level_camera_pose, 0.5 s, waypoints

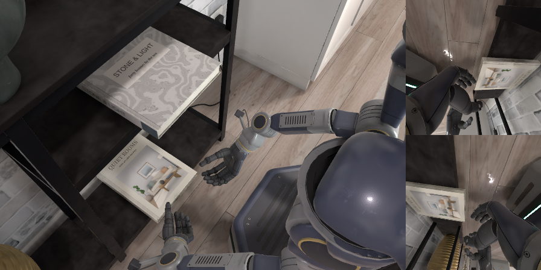R 10 965 490, -91 9 -39, 14 98 -11, 49, tips 15 15 124, 21 79 125, 4 79 125, -12 80 122, -28 82 109. L -91 965 349, -14 12 98, -14 -99 10, 49, tips 15 -15 124, 21 -78 125, 4 -79 125, -13 -80 122, -27 -81 109. Camera 1189, 0 84 54, 100 0 0
R503741372409509461514598489049t500500500i500500500m500500500r500500500l500500500 L477741337486512598486401510049t500500500i500500500m500500500r500500500l500500500

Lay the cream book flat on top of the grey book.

R500766374407507464511599491049m500501500r500501500 L475766339481510598489401508049i500499500
